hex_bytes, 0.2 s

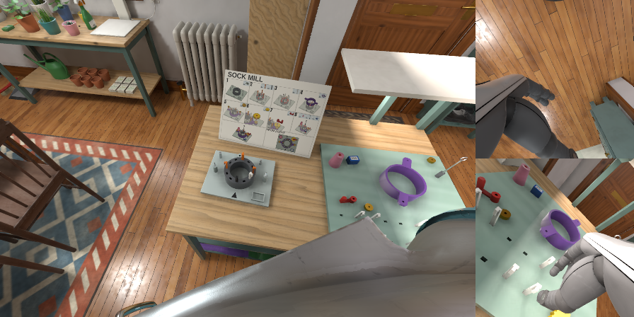R 608 623 155, 0 100 0, 14 0 99, 16, tips 15 25 125, 15 69 125, 7 43 74. L -254 787 -476, 15 25 -96, 18 -96 -22, 96, tips 15 12 123, 21 -106 124, 4 -106 125. Base. Head -21 54. Camera 1505, 0 81 59, 100 0 0

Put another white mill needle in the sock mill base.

80F8168A97FE8017C6D61800800800800800800800800800800800800800800800000800800800800800800800800800800800800800800
